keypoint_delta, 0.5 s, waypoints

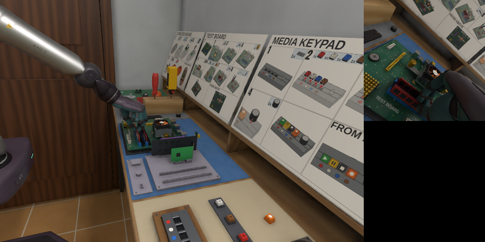R -143 323 687, 13 99 2, 92 -13 37, 0, tips 15 40 124, 23 53 125, 8 52 125, -10 43 56, -22 42 51. Base. Camera 372, 2 38 92, 100 -6 0

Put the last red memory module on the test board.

R502502496497501506497501506t503519492i498491496m498488493r500500500l501499501 B500500500
